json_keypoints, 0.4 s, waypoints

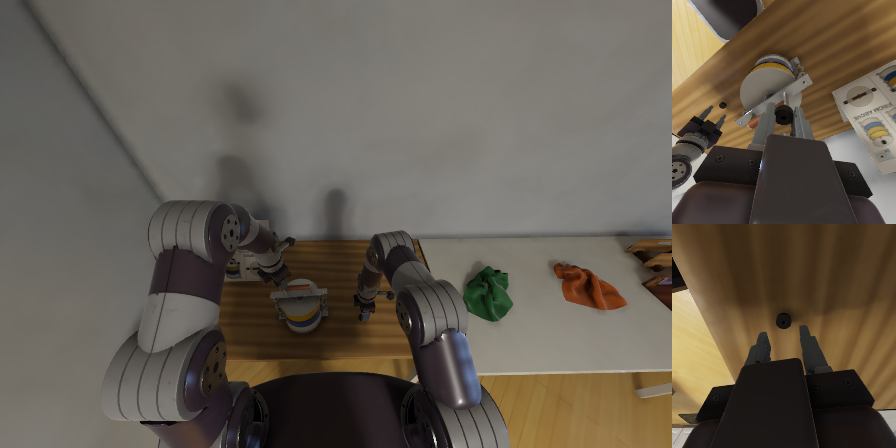R 432 -121 68, -2 -1 -100, 99 12 -2, 44. L 427 179 295, 6 -1 -100, 67 74 4, 26. Base. Camera 26 -1 956, 72 -1 -70, -2 -100 0
{"right": {"points": [433.5, -120.1, 187.6, 400.1, -124.5, 68.1, 463.2, -116.8, 67.1]}, "left": {"points": [419.6, 179.7, 414.9, 442.4, 195.9, 296.0, 411.6, 162.1, 294.3]}, "base": [0.0, 0.0, 0.000]}

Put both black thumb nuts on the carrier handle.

{"right": {"points": [433.5, -119.9, 187.6, 400.1, -124.4, 68.1, 463.2, -116.7, 67.1]}, "left": {"points": [416.2, 218.8, 405.7, 417.6, 228.1, 285.7, 412.8, 208.7, 285.8]}, "base": [-0.1, 0.0, 0.000]}
